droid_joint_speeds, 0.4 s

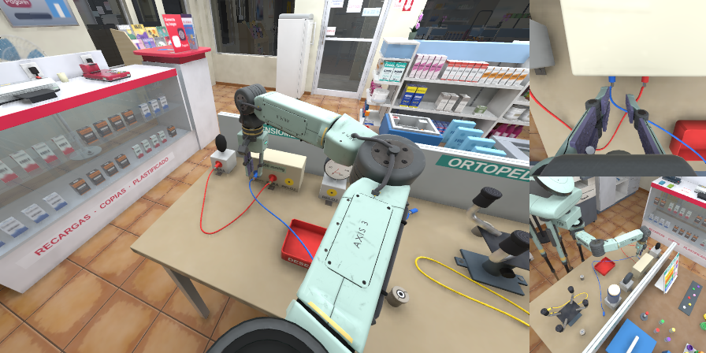R joints 40 109 -87 89 -72 93 -111, 769 57 100, 1 0 -100, -33 -94 0, 26. Torso joints 578. Base. Camera 241 3 517, 76 3 -65, 3 -100 0

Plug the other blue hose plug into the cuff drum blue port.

[0.57, 0.17, 0.39, 0.32, 0.24, 0.20, -0.07, 0.78, 0.000, 0.000, 0.000, 0.000]
